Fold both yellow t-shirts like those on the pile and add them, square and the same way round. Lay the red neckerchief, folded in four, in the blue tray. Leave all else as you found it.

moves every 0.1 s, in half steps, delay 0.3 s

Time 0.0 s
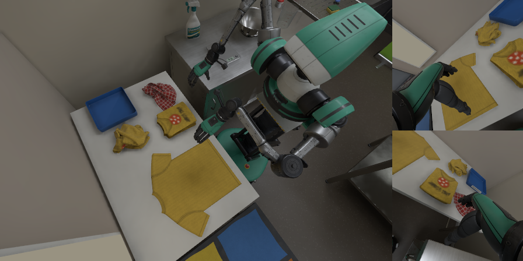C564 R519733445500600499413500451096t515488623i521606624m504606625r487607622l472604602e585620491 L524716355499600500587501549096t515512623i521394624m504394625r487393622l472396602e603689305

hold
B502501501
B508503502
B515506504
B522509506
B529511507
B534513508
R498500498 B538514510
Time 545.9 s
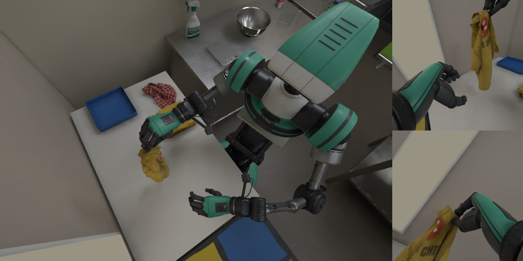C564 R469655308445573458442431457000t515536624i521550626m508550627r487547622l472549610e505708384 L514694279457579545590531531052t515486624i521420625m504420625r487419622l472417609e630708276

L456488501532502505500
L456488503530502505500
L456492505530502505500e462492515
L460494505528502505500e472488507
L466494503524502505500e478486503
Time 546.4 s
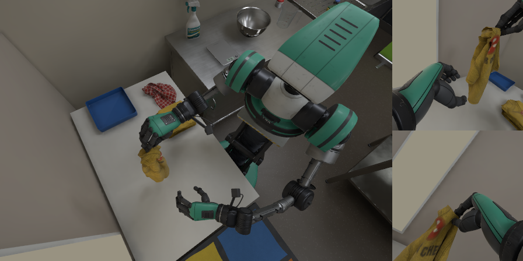C564 R469655308445573458442431457000t515536624i521550626m508550627r487547622l472549610e505708384 L501690280456558568590525536052t515486624i521420625m504420625r487419622l472417609e616707280

L474496503518500503500e482492505
L482496503512500504500e486496506
hold
L498498502
hold
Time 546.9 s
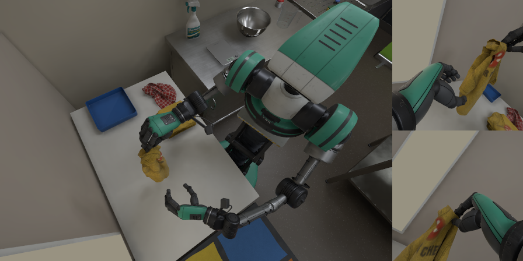C564 R469655308445573458442431457000t515536624i521550626m508550627r487547622l472549610e505708385 L493688281456543579590521539052t515486624i521420625m504420625r487419622l472417609e610704281

hold
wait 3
R502498498 L502500498
R504498494 L504500494500498500500 B500500498
R506500488498498500500 L508500490 B500500494
R507500484498496500500 L512500486500496500500 B499500491
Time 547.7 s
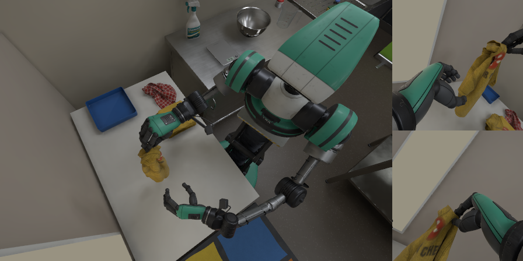C564 R469655308445573458442431457000t515536624i521550626m508550627r487547622l472549610e505708384 L492688281456541579590521539052t515486624i521420625m504420625r487419622l472417609e609704282

R509500478500494500500 L515498481500494500500 B499500489
R511498474500494500500 L519498477500494500500 B499500487
R515498469500494500500 L521498473500494500500 B499500484
R515498463500492500500 L523500469500494500500 B499500481
R517498461500492500500 L525498469500492500500 B499500480
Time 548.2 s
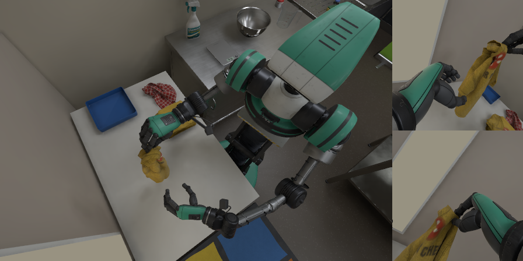C564 R469655308445572458442431457000t515536624i521550626m508550627r487547622l472549610e507707385 L492688281455541579589521540052t515486624i521420625m504420625r487419622l472417609e610705281

R517500459500492500500 L527500465500492500500 B498500479
R519500457500490500500 L529500465500492500500 B498500477
R521498455498490500500 L531498465500492500500 B498500476
R521498455500490500500 L531498463500490500500 B498500476
R519498455500490500500 L531500461500490500500 B498500477
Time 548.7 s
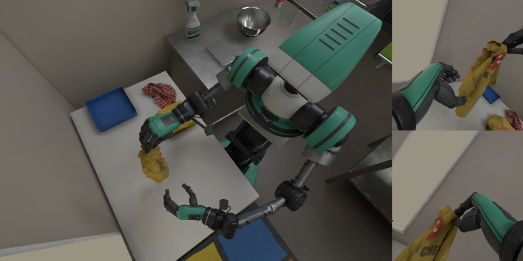C564 R469655308446573458442431457000t515536624i521550626m508550627r487547622l472549610e509706388 L492688281455541579589521540052t515486624i521420625m504420625r487419622l472417609e610707278

R519500455500490502500 L529500461500492500500 B499500477
R519500457498492500500 L529498463500492500500 B499500478
R517500459498492500500 L525500467500492500500 B499500479
R515498463500492500500 L525500469500492500500 B498500480
R515498467500492500500 L523498471500494500500 B498500482
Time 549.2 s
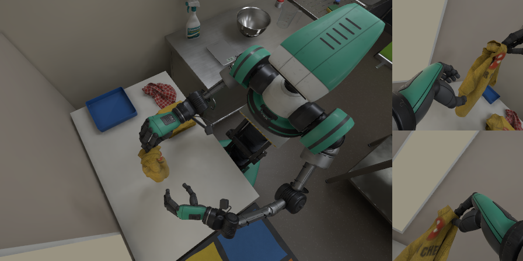C564 R469655308445572458442431457000t515536624i521550626m508550627r487547622l472549610e513704390 L492688281455541579589521540052t515486624i521420625m504420625r487419622l472417609e610709276

R513498472500494500500 L521498475500494500500 B499500485
R511500476500494500500 L515500481 B500500487
R507500480 L511500484500496500500 B499500489
R504500486500496500500 L508500488 B499500492
R504498492 L506498494500498500500 B500500495
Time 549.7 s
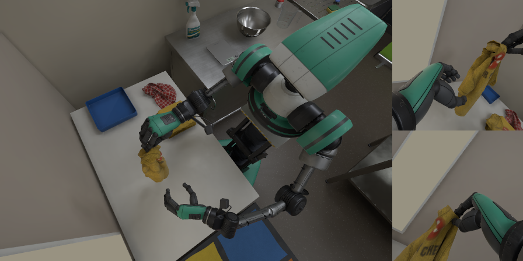C564 R470655308445573458442431457000t515536624i521550626m508550627r487547622l472549610e515703392 L492688281455541579589521540052t515486624i521420625m504420625r487419622l472417609e610710274

R504498498 L504500498
hold
hold
hold
hold
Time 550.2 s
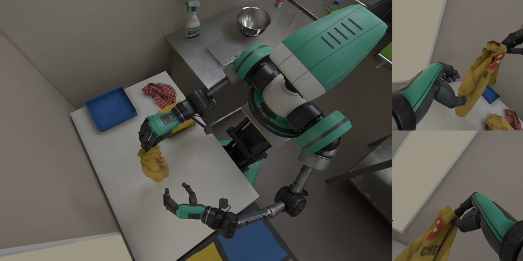C564 R469655308446573458442431457000t515536624i521550626m508550627r487547622l472549610e516703393 L492688282455541579589521539052t515486624i521420625m504420625r487419622l472417609e610710274

hold
hold
hold
R502498502500496500500e494498510 L502498500
R502498502500492500500e489494520 L504496502
R504498506500486500500e483492531 L506492502502502498500
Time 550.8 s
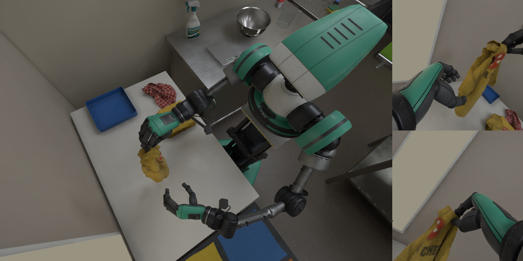C564 R469655308446573458442431457000t515536624i521550626m508550627r487547622l472549610e516703393 L492688281455541579589521539052t515486624i521420625m504420625r487419622l472417609e610710273

R504500508500482500500 L506490502
R504500508500480500500 L506490500502502498500
R504500506502478500500 L506490502
R504498506502478500500 L506490502502502500500
R506498506500480498500 L508490502502504498500
